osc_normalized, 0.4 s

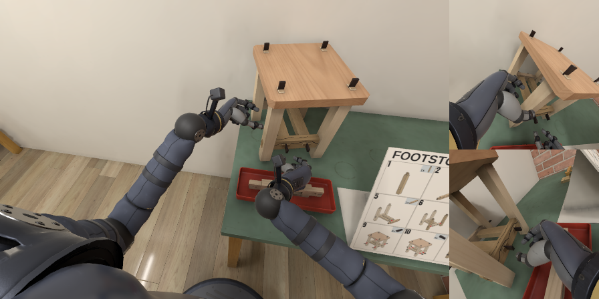R 567 -18 82, 82 35 -46, 40 -92 2, 10, tips 15 29 125, 15 65 125, 6 43 74, -10 40 66, -21 39 60. L 586 113 204, 39 -82 -43, -90 -43 0, 37, tips 15 -11 125, 15 -82 126, 7 -43 74, -10 -40 66, -22 -39 59. Base. Head 22 51. Camera 120 29 629, 58 23 -78, 37 -93 0

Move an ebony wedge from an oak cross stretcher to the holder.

[0.005, 0.005, 0.000, 0.000, 0.000, 0.000, 0.79, 0.000, 0.000, 0.000, 0.000, 0.000, 0.000, 0.000, 0.000, 0.000, 0.000, 0.000, 0.000, 0.000, 0.000, 0.000, 0.011, -0.023, -0.014, 0.000, 0.000, 0.000, 0.23, 0.000, 0.000, 0.000, 0.000, 0.000, 0.000, 0.000, 0.000, 0.000, 0.000, 0.000, 0.000, 0.000, 0.000, 0.000, 0.000, 0.000, 0.000, 0.000, 0.000]
